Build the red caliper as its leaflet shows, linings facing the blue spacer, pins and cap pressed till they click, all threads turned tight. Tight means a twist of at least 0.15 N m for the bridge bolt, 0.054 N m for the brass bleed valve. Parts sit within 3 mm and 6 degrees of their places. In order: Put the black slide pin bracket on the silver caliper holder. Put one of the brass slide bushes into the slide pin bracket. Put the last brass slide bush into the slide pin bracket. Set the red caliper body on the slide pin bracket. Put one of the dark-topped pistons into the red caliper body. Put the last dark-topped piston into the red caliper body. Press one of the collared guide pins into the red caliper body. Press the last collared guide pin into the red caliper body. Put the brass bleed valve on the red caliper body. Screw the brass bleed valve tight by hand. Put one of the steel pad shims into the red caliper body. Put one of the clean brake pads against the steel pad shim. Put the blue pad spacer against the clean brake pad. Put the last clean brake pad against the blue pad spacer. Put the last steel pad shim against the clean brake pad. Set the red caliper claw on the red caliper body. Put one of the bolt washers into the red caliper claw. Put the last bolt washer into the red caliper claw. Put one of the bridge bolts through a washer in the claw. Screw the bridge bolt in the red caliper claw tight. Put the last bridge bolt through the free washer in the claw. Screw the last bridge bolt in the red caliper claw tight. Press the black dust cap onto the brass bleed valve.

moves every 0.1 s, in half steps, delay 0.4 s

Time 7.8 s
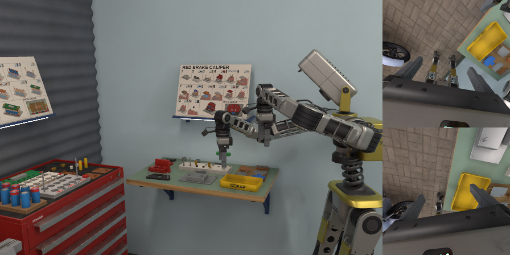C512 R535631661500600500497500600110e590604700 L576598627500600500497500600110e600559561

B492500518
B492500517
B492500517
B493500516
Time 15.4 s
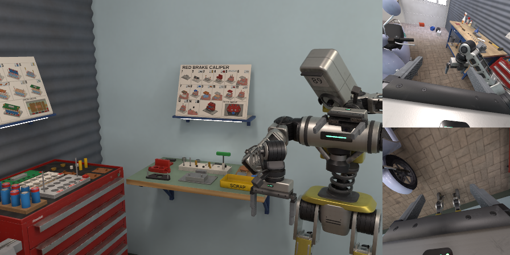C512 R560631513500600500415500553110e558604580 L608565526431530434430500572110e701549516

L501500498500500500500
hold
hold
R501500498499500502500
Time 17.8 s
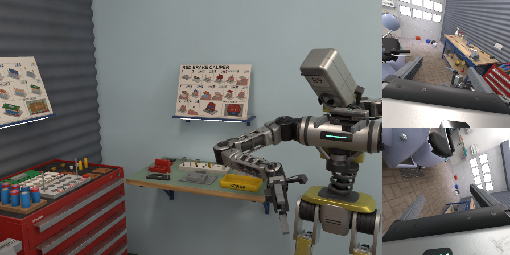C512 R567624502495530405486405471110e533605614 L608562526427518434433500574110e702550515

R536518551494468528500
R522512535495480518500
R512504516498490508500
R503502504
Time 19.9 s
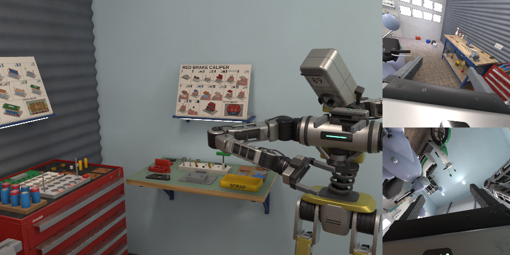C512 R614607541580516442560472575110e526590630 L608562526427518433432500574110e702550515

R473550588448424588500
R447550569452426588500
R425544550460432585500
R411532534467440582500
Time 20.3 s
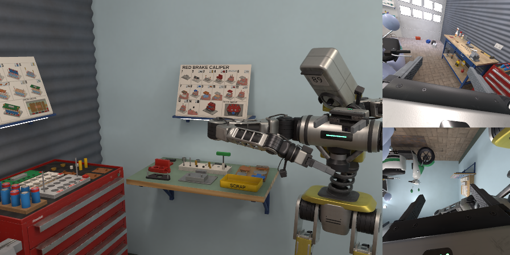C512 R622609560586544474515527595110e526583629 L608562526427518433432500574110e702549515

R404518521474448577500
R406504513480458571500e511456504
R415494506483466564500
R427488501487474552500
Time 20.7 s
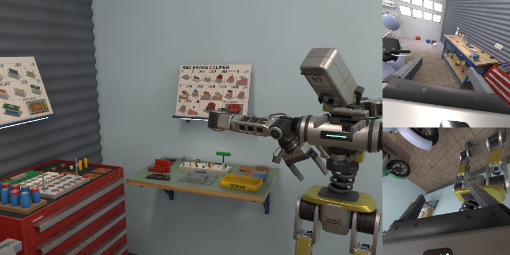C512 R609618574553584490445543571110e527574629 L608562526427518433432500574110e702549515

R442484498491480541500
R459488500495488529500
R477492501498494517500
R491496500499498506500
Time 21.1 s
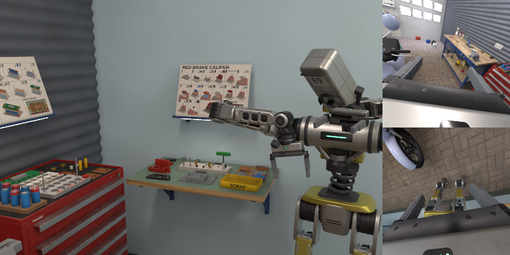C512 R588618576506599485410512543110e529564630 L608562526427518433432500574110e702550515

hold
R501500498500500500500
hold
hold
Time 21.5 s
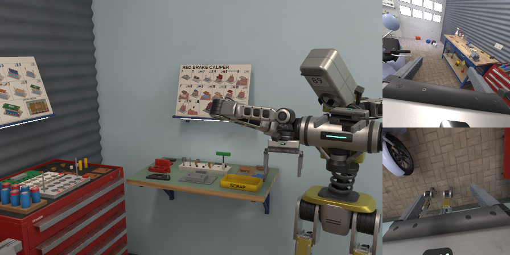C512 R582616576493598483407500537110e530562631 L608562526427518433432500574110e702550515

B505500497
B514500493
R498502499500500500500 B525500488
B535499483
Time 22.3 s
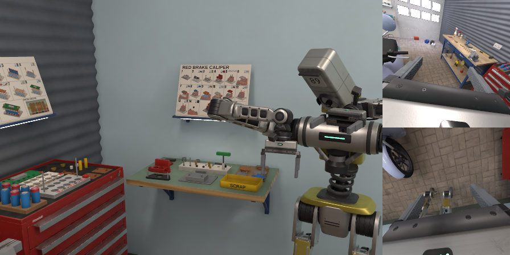C512 R578616572492598482408500539110e527562628 L602562522426518435434500575110e697550510

B567498467
B569498466
B569498466
B568498466
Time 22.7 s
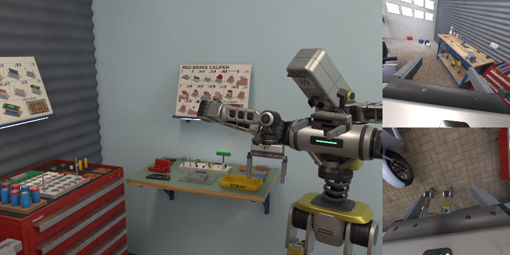C512 R559616557491598483412500547110e513562618 L578562505420518442441500581110e670550483

B565498468
B561498470
B555498473
B548499476
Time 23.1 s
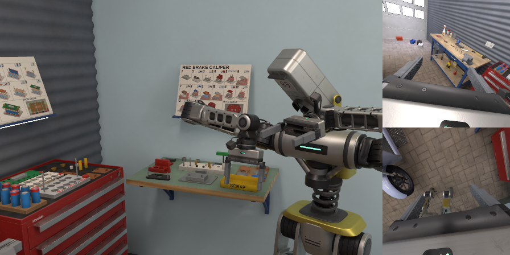C512 R536616543489598484417500556110e496562608 L550562489415518451450500587110e639550458

B539499480
L504498502 B530500485
B520500490
L504498500 B510500495
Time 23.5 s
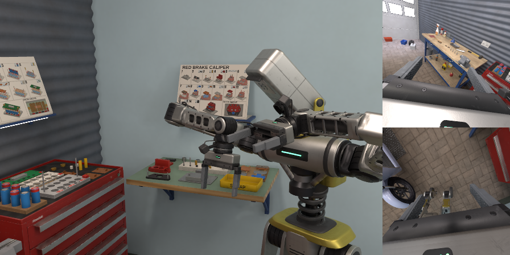C512 R518617534488598485422500562110e485562602 L528562479411518457456500590110e617550444

B503500497
B502500496
B504500491
B507500486
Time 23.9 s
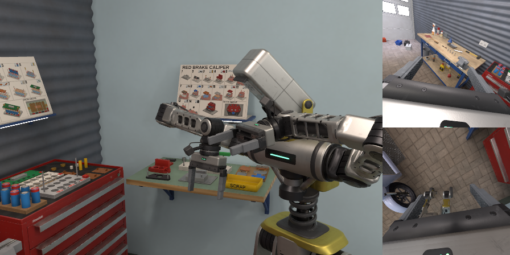C512 R508617530488598486424500565110e477562599 L516562475410518461460500592110e602550434

B510500482
B512500478
L499500502 B514499473
B516499469
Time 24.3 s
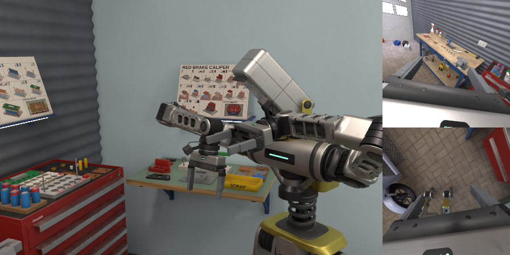C512 R507616531487598486426500567110e477562601 L513562476409518463463500593110e597550432

B519499465
B521500461
B522500457
B524499453
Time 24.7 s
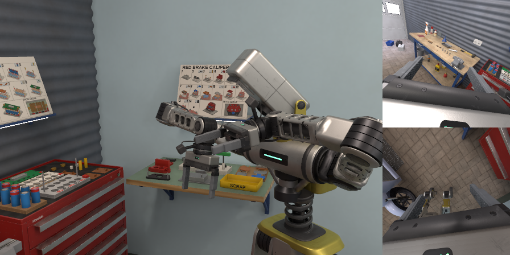C512 R501616534486598487431500572110e476562606 L503562479406518470470500595110e583550429

L499500502 B526498450
B528498446
B529499443
B531499439
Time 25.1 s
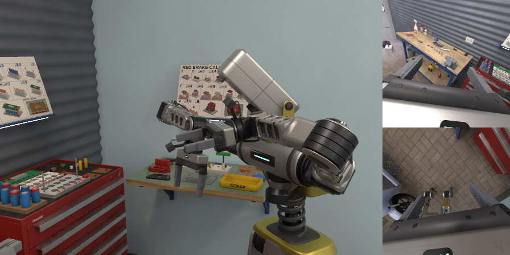C512 R492616540485598489441500581110e477562614 L487562484403518482482500598110e561549425

B533498436
R499500502 B535498433
B536498430
B537497427
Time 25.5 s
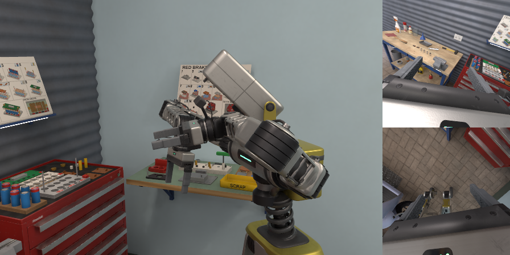C512 R482616549483598491455500589110e479562625 L468562496402518499499500600110e530549425

B539497425
B540497423
B541497420
B542497418
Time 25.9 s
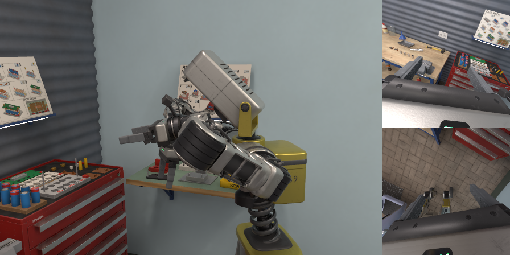C512 R473616561482598495472500596110e483562635 L449562511403518516517500599110e503549429

L501500503 B543497417
B543497416
B544496414
B545496413
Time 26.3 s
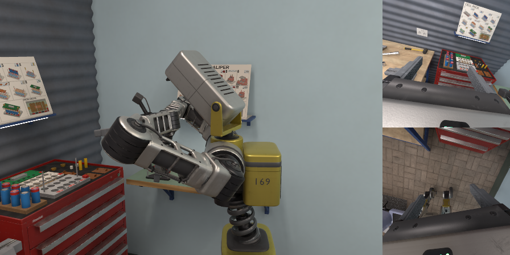C512 R464616582481598500498500600110e494562651 L428562539411518541542500591110e454549449

B546496412
L500500500500502500500 B545497411
B545496411
B546496411
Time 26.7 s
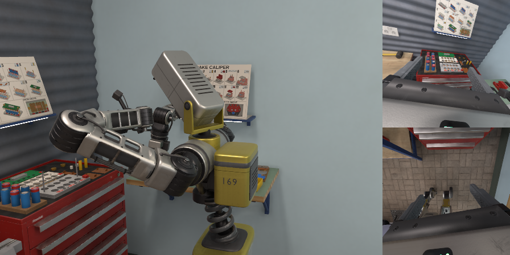C512 R460616600481598504520500598110e503562660 L416562567422518560561500579110e426549469

B546496411
B546497410
B546497411
B545496412
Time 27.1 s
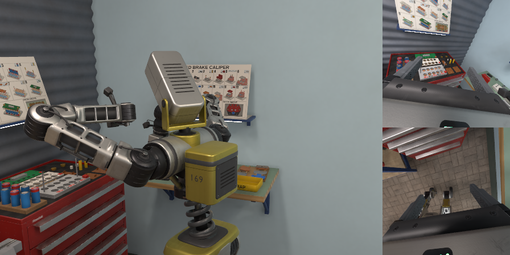C512 R462616625483598509548500588110e523562670 L410562606443518581582500557110e387550514

B544496413
B544496414
B544497415
L500500500 B543497417
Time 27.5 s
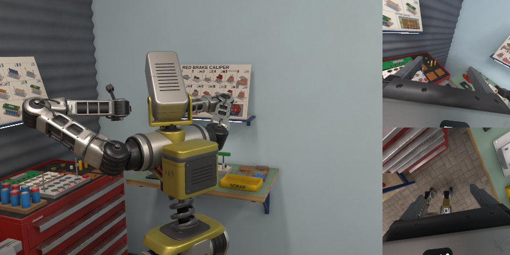C512 R469616643486598513567500574110e536562673 L413562637464518591593500537110e372550547

B542497419
B541497421
B540497423
B538497425
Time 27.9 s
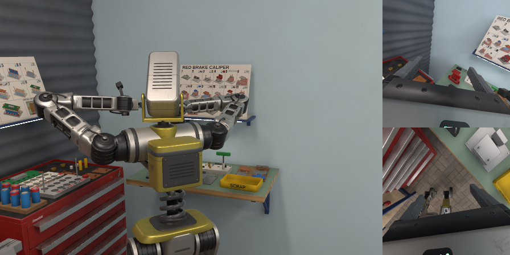C512 R482616663490598516585500553110e558562672 L427562673491518598600500509110e362550604

B537498427
B536498430
B535498433
B533498436
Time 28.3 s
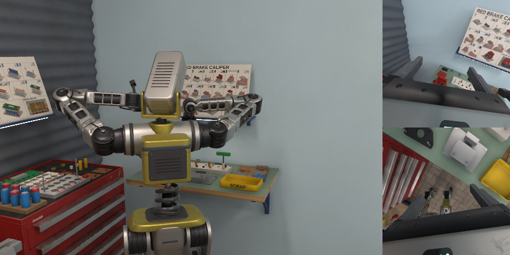C512 R497616676494598518595500532110e573562667 L446562698513518597599500486110e367550646

B531498439
B529498443
B528499446
B526499449
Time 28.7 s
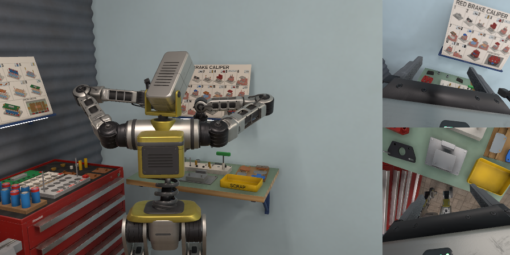C512 R512616684498598519599500512110e584562660 L466562715533518593594500467110e378550680

B524499453
B522499458
B520499462
L497500501 B518500465
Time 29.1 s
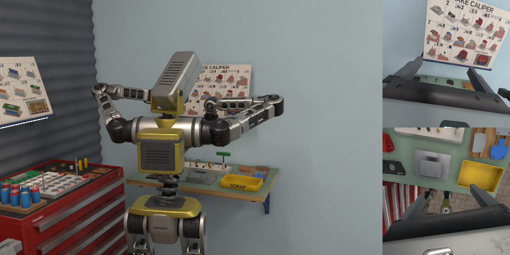C512 R525616688501598519600500496110e593562653 L485562727547518586588500452110e392550706

B516500469
L498500499 B513500473
L498500499500498500500 B511499478
R500500500 B509500482
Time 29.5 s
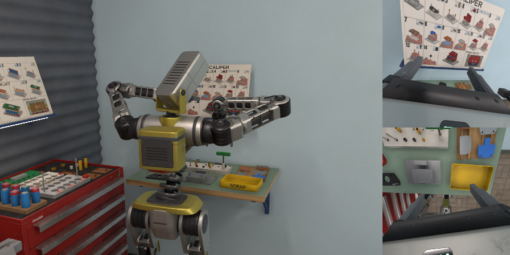C512 R534616689503598519599500485110e597562648 L498562732556518581582500443110e402550720

R499500502 B507500487
B505500491
hold
hold
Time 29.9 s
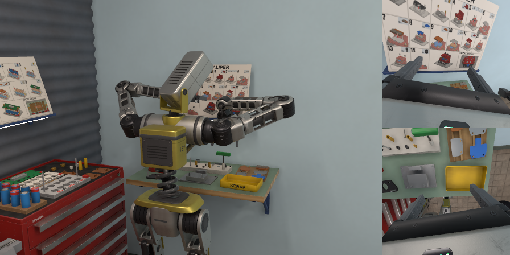C512 R540616690504598518598500478110e600562644 L508562735562518577578500437110e412550731

hold
hold
hold
R500500500500500500460 L498502499500498500460
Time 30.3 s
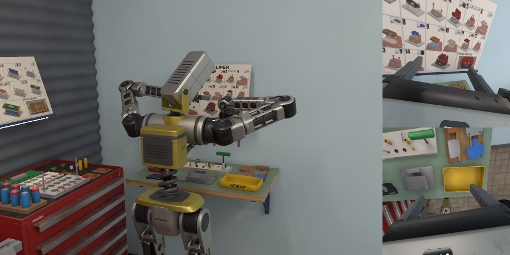C512 R542616690505598518597500476110e601562643 L510562736563518575577500436110e416550735

R500500500500500500460 L488508498496492503460
R500500500500500500460 L478520495491486509460
R500500500500500500460 L464540492482478513460
R500500500500500500460 L449560488473470517460
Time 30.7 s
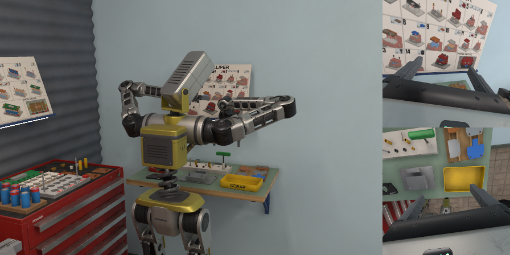C512 R542616690505598518597500476108e601562643 L510562736563518576577500436092e416550735

R500500500500500500471 L438576484461470522479e511492497
L433588482452472526500e489488492
L428592481444478527500e471504495
L430592478440484527500e458530507
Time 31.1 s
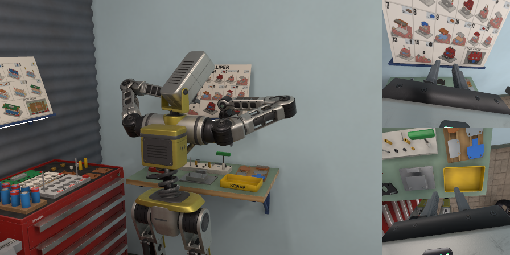C512 R542616690505598518597500476028e601562643 L504568735552529580584500446018e418548734

L431590476436490525500e446550512
L431588476437496523500
L432584474440500522500
L435584474447504521500
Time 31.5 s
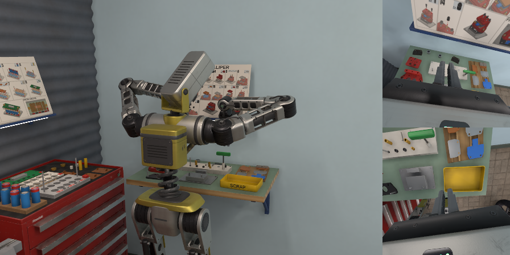C512 R542616690505598518597500476009e601562643 L488589730526569567593500463008e414549734

L444576477459504516500
L456566481471502512500
L471548486483500507500
L485532494
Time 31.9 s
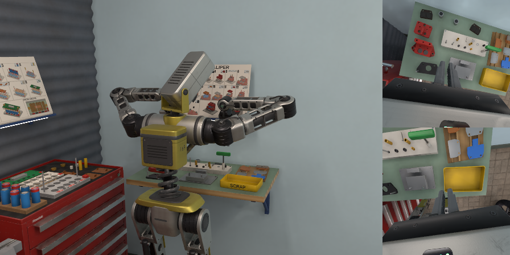C512 R542616690505598518597500476009e601562643 L474607725512594532593500464008e401562735

L496516500
L500506500
L500502500500500500500
hold
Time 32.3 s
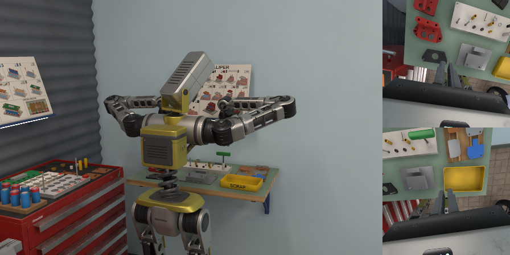C512 R542616690505598518597500476009e601562643 L467618722507598518593500463008e394570734

hold
hold
R515500497499502502500 L500500500500488500513e504490500
R532502495497506501500 L499504497500474500500
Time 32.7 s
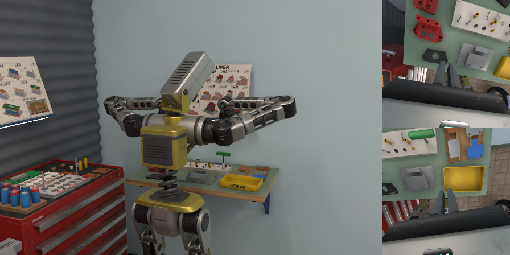C512 R542616690505598518597500476009e601562643 L467619722507598518593500463008e394571734

R556514489495512502500 L501512494497456501500
R571526486495516502500 L499520493497442501500
R577530485495516502500 L499524493497432501500
R571526486496512500500 L499526490497428501500e529496514
R551524489 L498526492498426499500e524496511
